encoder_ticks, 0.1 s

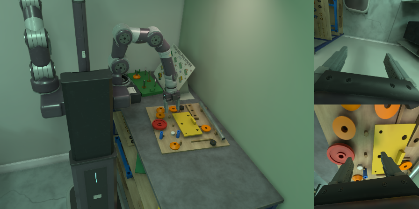R joints 92 7 76 76 -38 20 117, 0 -512 108, -21 -6 -97, 12 -99 4, 70. L joints 4 2 16 108 0 53 -4, 386 208 367, 0 0 -100, 0 100 0, 94. Torso joints 904. Base. Camera -1200 84 1082, 75 -31 -58, -33 -94 8
3099,2132,2914,2917,1613,2274,3379,70,2088,2075,2232,3282,2049,2651,2007,94,904,0,0,2048

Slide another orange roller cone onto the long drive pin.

3167,2144,2934,2863,1585,2319,3442,70,2088,2075,2232,3283,2048,2651,2008,94,904,0,0,2048
